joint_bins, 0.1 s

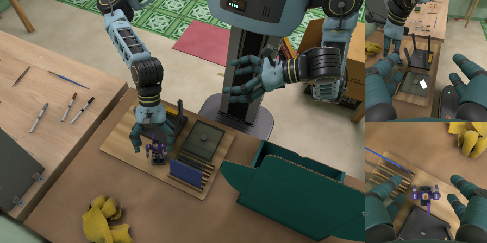R joints 69 37 -75 96 -121 67 -61, 585 -92 140, 44 24 -87, 48 -88 0, 76, tips 18 -46 131, 19 46 131, -19 46 131, -19 -46 131. L joints 13 16 -2 137 -104 96 -117, 377 58 286, 19 -86 -47, -98 -21 0, 83, tips 19 50 131, 19 -50 131, -19 -50 131, -19 50 131. Torso joints 693. Base. Camera 884 183 870, -47 -27 -84, -46 89 -3

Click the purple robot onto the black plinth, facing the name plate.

126 127 127 127 126 126 130 173 128 128 128 128 128 128 128 128 128 128 128 128 128 128 128 128 128 128 128 191 128 128 128 128 128 128 128 128 128 128 128 128 128 128 128 128
